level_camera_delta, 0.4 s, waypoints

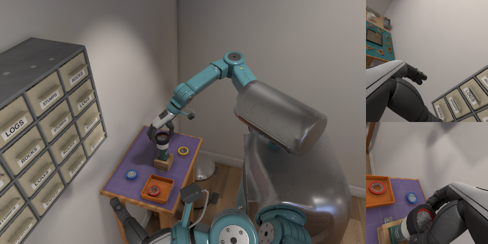R -90 802 848, 0 100 0, -95 0 -33, 53, tips 15 13 124, 21 81 125, 4 81 125. L -145 416 215, -82 15 55, 51 -22 83, 96, tips 15 12 123, 21 -106 124, 4 -106 125. Base. Camera 971, 0 64 77, 100 0 0

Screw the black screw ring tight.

R499501500500593500485t501515498i499490499m500495499 L500500500 B500500500
